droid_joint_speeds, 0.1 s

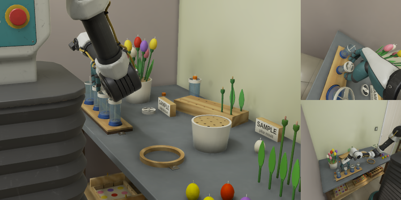R joints 11 26 97 17 -72 16, 497 -398 107, -1 0 -100, 98 -22 0, 48, tips 15 15 125, 23 78 125, 6 78 125, -10 41 64, -22 40 58. Torso joints 443. Base. Camera -1003 97 523, 87 -41 -29, -43 -90 1

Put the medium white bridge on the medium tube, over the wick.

[0.04, 0.04, 0.08, 0.03, -0.11, 0.02, 0.51, 0.000, 0.000, 0.000, 0.000, 0.000, 0.000, 0.000, 0.000, 0.000, 0.000, 0.000, 0.000, 0.000, 0.000, 0.000, 0.000, 0.000, 0.000, 0.00]
